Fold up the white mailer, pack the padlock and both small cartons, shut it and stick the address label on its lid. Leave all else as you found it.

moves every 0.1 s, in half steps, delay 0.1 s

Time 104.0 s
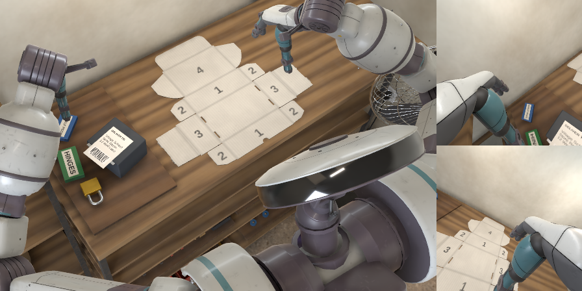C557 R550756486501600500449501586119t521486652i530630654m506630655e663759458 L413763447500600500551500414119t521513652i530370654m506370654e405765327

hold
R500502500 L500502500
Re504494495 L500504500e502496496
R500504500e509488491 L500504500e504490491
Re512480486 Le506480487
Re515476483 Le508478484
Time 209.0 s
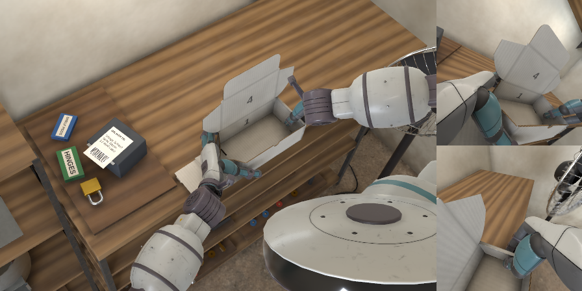C557 R573817473457589514574526562004t521540651i528563653m506566652e675712424 L533817445573540556560503420119t521532641i530345635m506352643e456801292

Li500503503
Lt500502499
Lt500503499i500504504
L496500502500498500500t500498501i500503501m500501500
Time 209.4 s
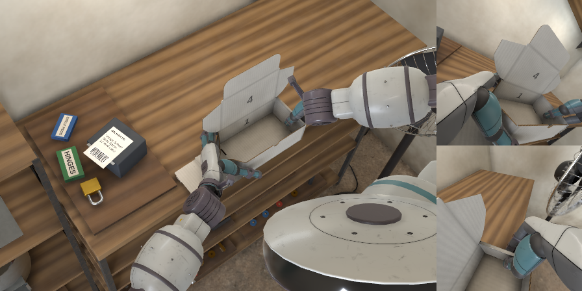C557 R573817473457589514574527562004t521540651i528563653m506566652e675712424 L533817445573540556560503420119t521534640i530348638m505352642e456801292

L490498499t501495503i500503501m500502501
L477494491500498500500t501494503i500502500e483492488
L464488482500498500500t500501499i500499500m500498499e468486478
L451480470500498500500t500497501i500501501m501500500e456480466
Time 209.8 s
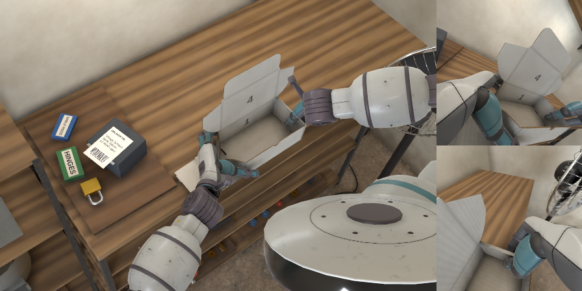C557 R573817473457589514574527562004t521540651i528563653m506566652e675712424 L530816444572541557561504421119t522529643i530352640m506354643e455801291

L444472461t500491504i500505503m500503501e449474459
L447470459t500502499i500500501m500499500e447470459
L456474464i500499500
L474486479
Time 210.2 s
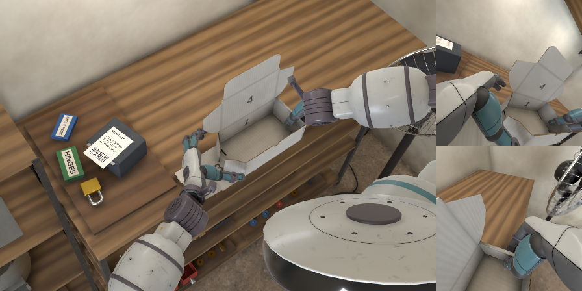C557 R573817473457589514574527562004t521540651i528563653m506566652e675712424 L521810437571541557561504421119t521526644i530354642m506354643e446796283

hold
hold
hold
L500502502
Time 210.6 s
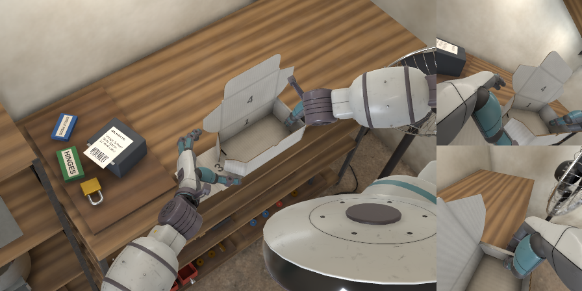C557 R573817473457589513574527562004t521540651i528563653m506565652e675712424 L518809434571541557561504421119t521532641i530352641m506352642e443794280

hold
hold
L500502500
hold
hold
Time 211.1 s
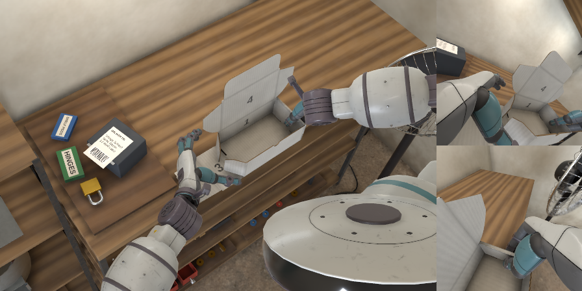C557 R573817473457589513574527562004t521540651i528563653m506565652e675712424 L518809434571540557561504421119t521532641i530352641m506352642e442794280

hold
L499496476498502504500t500496502i500502502m500503503
L498488447497504510500t500493504i500506505m500507505
L500476432496508518500t500490506i500509507m500510507
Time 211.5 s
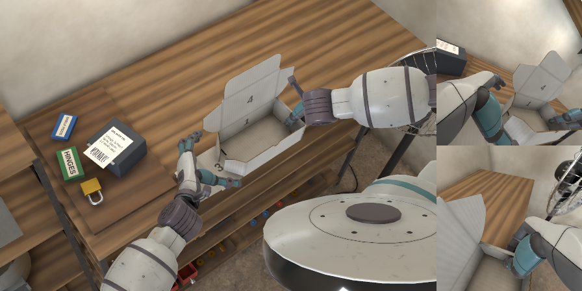C557 R573817473456589513574527562004t521540651i528563653m506565652e675712424 L518808431571542556560504420119t521530642i530353642m506353644e442793279

L510464437495514526500t500491505i500510507m500511507
L522442466496522534500t500494504i500511507m500511507e425410539
L534426500497528540500i500511506m500511505e423390585
L547424526503534543500t500496503i500511504m500510502e438384615
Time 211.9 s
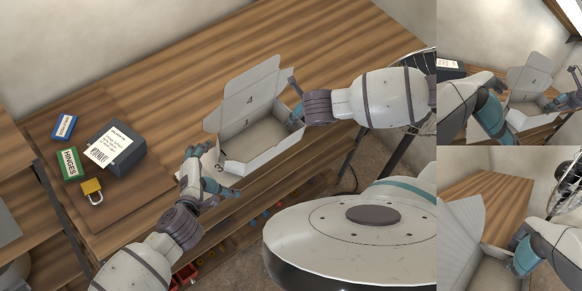C557 R573817472457589513574527562004t521540651i528563653m506565652e675712424 L520799420567557548550513415119t521520649i530366652m506367653e431783277

L558436535507536543500t500493503i500511502m500510500e457388622
L555458543509536545500t500491504i500510501m500510500
L548472550513534546500t500490502i500509500m500511500
L543486562515534544500t500489501i500509499m500511500
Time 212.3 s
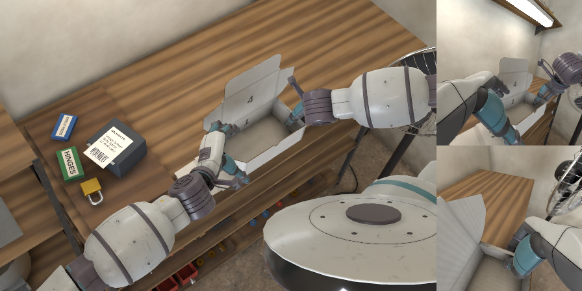C557 R573817473456589513574527562004t521540651i528563653m506565652e675712424 L531789426556574537522530407111t521512652i530381655m506381654e422762300

L540488567517534542500t500489501i500510500m500511500e509408606
L539490575519534541500t500492499i500510500m500510500e519408605
L541494578522532537500t500494499i500506500m500505500e529422596
L545508580527532529500t500492500i500505500m500505500e540456581
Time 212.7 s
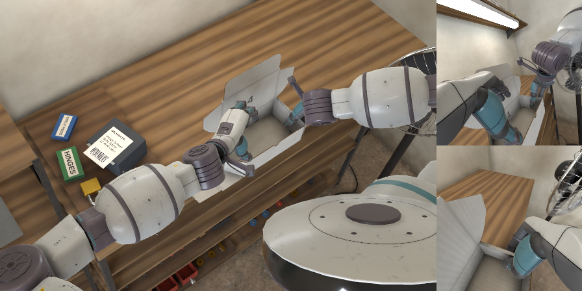C557 R573817473457589513574527562004t521540651i528563653m506565652e675712424 L538787440541584536489544411084t521499653i529394655m506394654e424744321

L547520578529534524500t500490500i500505500m500504500e548490566
L549540578534536518500t500489500e556534551
L549554578535534512500t500497500i500503500
L549568575527526507500t501486499i500511499m500506499
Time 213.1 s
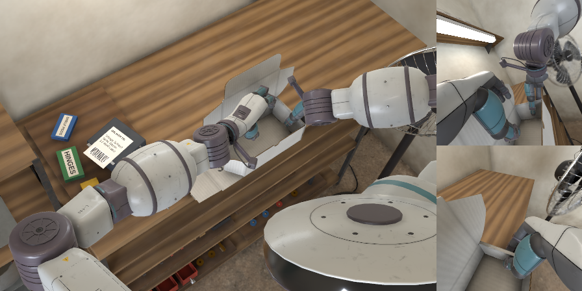C557 R573817473456589513574527562004t521540651i528563653m506565652e675712424 L548792456537581545461557428068t521487653i529399655m506398654e433739336

L548564570520518504500t500499500i501500500m500501500
L545558562512508501500t500496500i501500500m500501500
L536550549t500504500i500495500m500497500
L523532527t500502500m500498500
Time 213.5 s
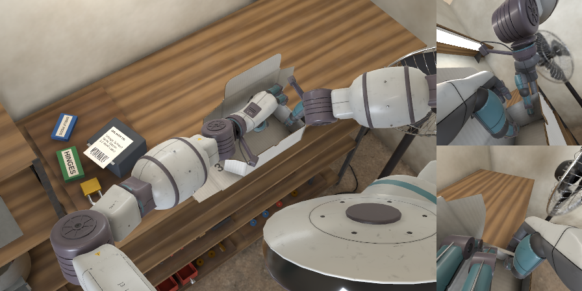C557 R573817473456589513574527562004t521540651i528563653m506565652e675712424 L557803469540577550451564440061t521483653i530402654m506401654e448752344

hold
hold
hold
L500504502
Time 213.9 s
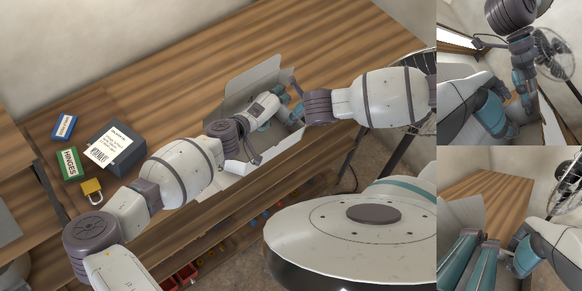C557 R573817473456589513574527562004t521540651i528563653m506565652e675712424 L559806472540577550452564440064t521484653i530400654m506399654e453756346

L502508502
L502512502
L500514502
L498514502
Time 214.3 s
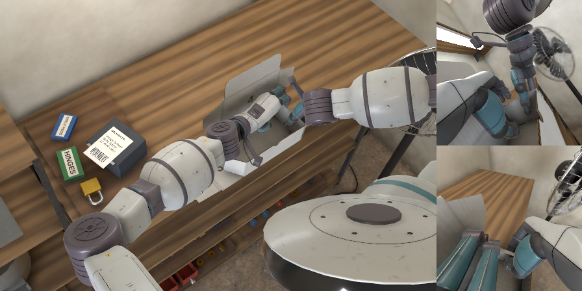C557 R573817473456589513574527562004t521540651i528563653m506565652e675712424 L560808472540577550452564440064t521484653i530400654m506399654e453758345

L500514502
L500514502
L502514502
L500516500
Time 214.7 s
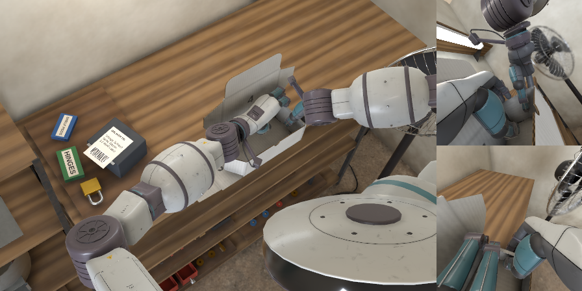C557 R573817473456589513574527562004t521540651i528563653m506565652e675712424 L560810472540576551452564441065t521484653i530400654m506399654e454760345

L500520500498500500500i500500501m500502501
L500522502
L502526502m500505501
L502528504i500504500
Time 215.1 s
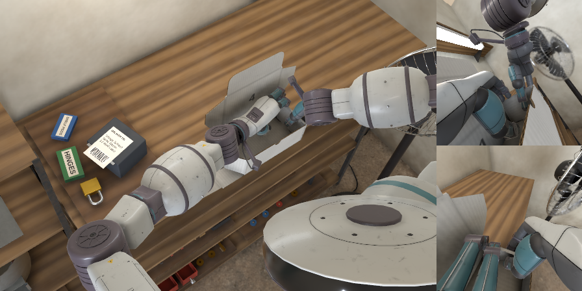C557 R573817473456589513574527562004t521540651i528563653m506565652e675712424 L560811472541575552453566441069t521485653i530396655m506394655e455762343

L500532504i500505500m500509500
L500534504i501507500m500511499
L500534504i501509500m500513499
Li501510500m500515499
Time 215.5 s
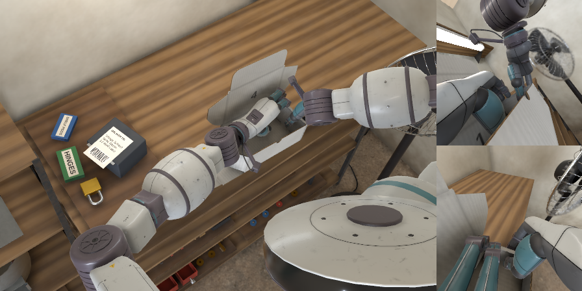C557 R573817473456589514574527562004t521540651i528563653m506565652e675712424 L560812472542574553453567443072t521485653i530394655m506391655e456765342

R500504504500500500500 L500504504500500500500t500495500i500505500m500506499
Li500504500m500503499
Rt504532487m500494497 Li500502500m500501499
hold
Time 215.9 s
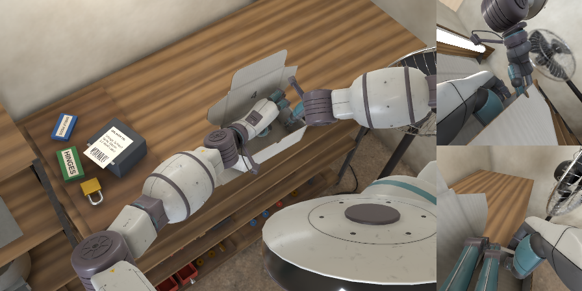C557 R573817473457589514574526562004t521539651i528563653m506564652e675712424 L560812472543572554454569444067t521481653i530395655m506393655e457769340

L500504502
hold
Rt505529489i501482492m501496498 L500502502496500502500t500498500i500505500m500503500
Rt504522493i501487494m501498499 L502494502494500503500t500497500i500506500
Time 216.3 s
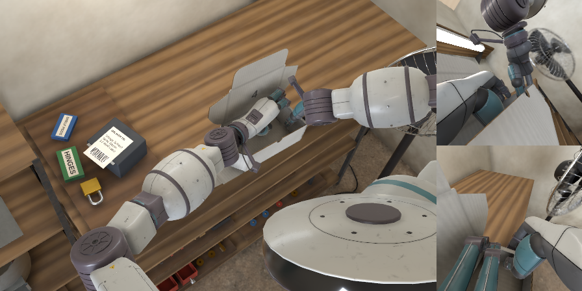C557 R573817473457589514574527562004t520540651i528563653m506564652e675712424 L560812472542573553453568443065t521480653i530395655m506393654e456767341

Rt503516495i502490496m500499500 L502488502492500503500t500499500i500505500
Rt503513497i502493498m500500501 L502482502494500503500t500506500m500504500
R500504500500500498500t502510497i500495498m500501500 L500482502494500503500t500507500
R498502498503500494500t502509498i500496498m500501500 L500482500
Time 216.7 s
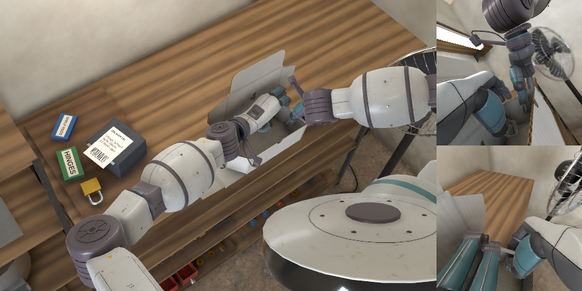C557 R573817473457589514574527562006t521538652i529563653m506566653e675712424 L560808472541576550452565441062t521481653i530400655m506398654e454760345

R495502495507500489500t502508498i500497499 L497480496
R493500495512500485500t502507498 L490484485
R491498493514498482500t502506499i500498500 L477482477
R491498493514500482500 L470478468498500500500
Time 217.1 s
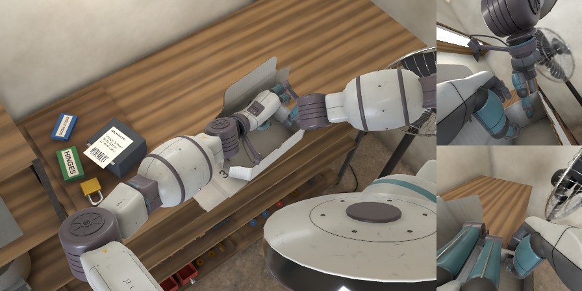C557 R572817473464591519576517563007t521538652i529564654m506568653e672714426 L559805471540577549451563440064t521484653i530400655m506399654e451754346

R491498493514500484500t502507499i500495499m500497500 L465470459494496499500
R495498495 L462454447486488496500
Rm500497500 L456444434477478493500
R502500498500500498500t502508498i500494498 L453438424469470490500e430424463
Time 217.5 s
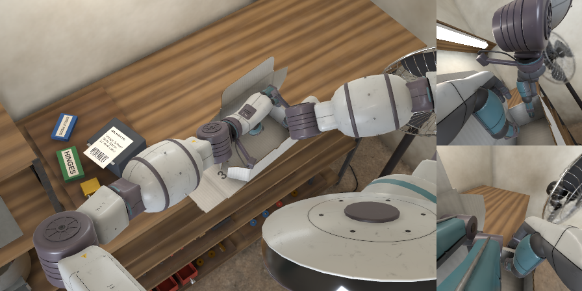C557 R571816472472592526576505564006t521538652i530564654m506566654e668717429 L551797461538580547456560433064t521485653i530400655m506399654e441748341

R502502498 L451444420465468486500i500499500e435432458
L451464420468468480500e444468445
L451484422471468476500e452510432
L453498424474466469500e460548417
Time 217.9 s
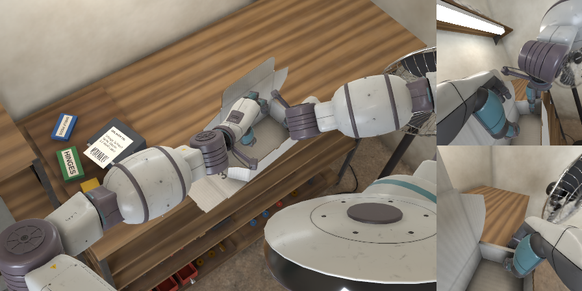C557 R572816472472592526576505564006t521538653i530563654m506566654e667717429 L542788447537585538476548416065t521485653i530399655m506399654e428737331

L457506426476466463500
L458512430479466459500
L459514437483468458500
L456518446485468458500e496586397
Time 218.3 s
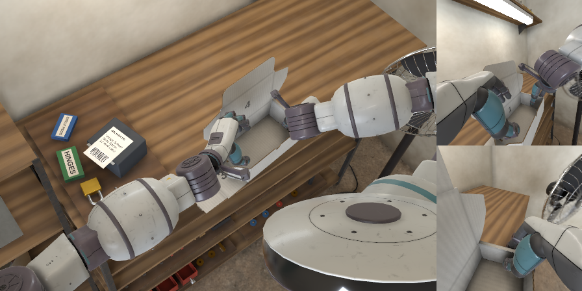C557 R571816472472592526576505564006t521538653i530563654m506566654e667717429 L533788430551579534512533406065t521485653i530399655m506399654e421750313

L453526454487466458500e504582398
L452544464489466456500
L453562470493468459500
L458574479496472465500
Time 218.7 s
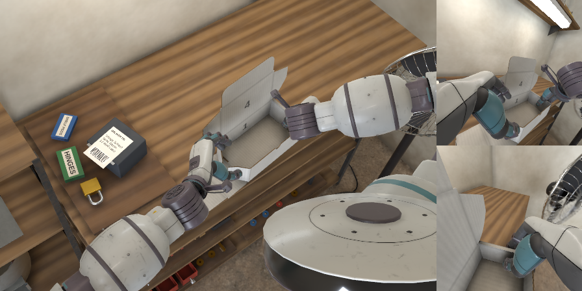C557 R571816472472592526576505564006t521538653i530563654m506566654e667717429 L525792422563567540538519409065t521485653i530399655m506399654e422767291

L465564486499478472500
L481540494500486484500
L494516497
hold
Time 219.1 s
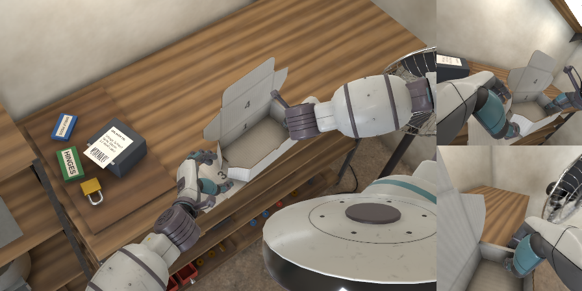C557 R571816472472592526576505564006t521538653i530563654m506566654e667717429 L518803419568554549554508416065t521485653i530399655m506399654e430782275

hold
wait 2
L500500500
L500498500
hold
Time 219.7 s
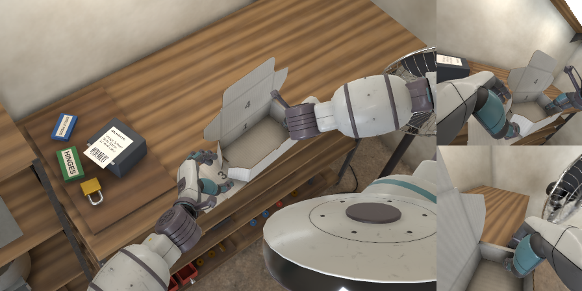C557 R572816472472592526577504564006t521538653i530563654m506566654e667717429 L518803419568554549554508416065t521485653i530399655m506399654e431783275

Rt503508499m500497499
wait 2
Rt503518495i499488496m501494497
R500498500t505530488i499480491m501490494
Rt506536485i499476488m501488493
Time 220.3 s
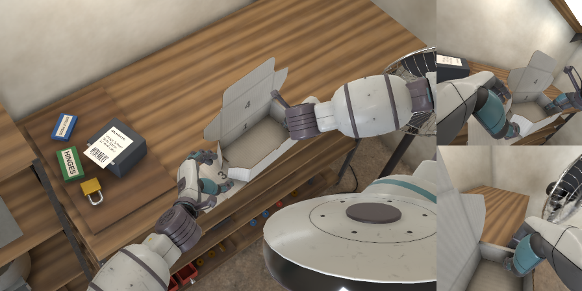C557 R572816472472592526576505564005t522539653i530563655m506566654e667717429 L518803419568554549554508416065t521485653i530399655m506399654e431783275

Rt506536485
R504500502t506538484i500475488m500487494
R507500505500502500500
R511500509500504500500i499474487
